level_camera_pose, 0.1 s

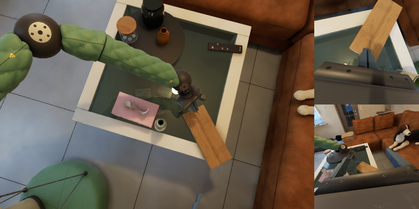R 179 618 -189, 41 19 89, 91 -8 -40, 110. L 183 932 153, 42 80 -43, -72 1 -69, 2. Camera 1481, 0 98 18, 100 0 0
R545654203541519589591492460110 L546733288542580457428501431002

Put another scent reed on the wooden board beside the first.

L553733276536580452419500441000
